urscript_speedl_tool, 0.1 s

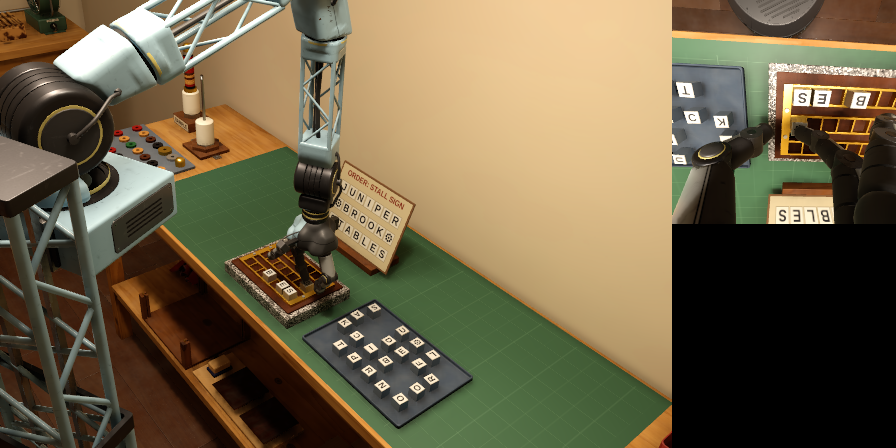R -2 1003 1259, -1 100 2, -63 -2 77, 28, tips 0 -27 176, 30 119 162, 0 25 178, -30 124 157. Camera 1094, 3 56 83, 100 -5 0

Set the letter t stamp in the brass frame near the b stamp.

speedl(in_tool([0.064, -0.247, 0.024, -0.04, -0.01, 0.04]), a=5)
rq_move(206)
set_thumb([0.000, 0.000, 0.000])
set_index([0.000, 0.000, 0.000])
set_middle([0.000, 0.000, 0.000])
set_ring([0.000, 0.000, 0.000])
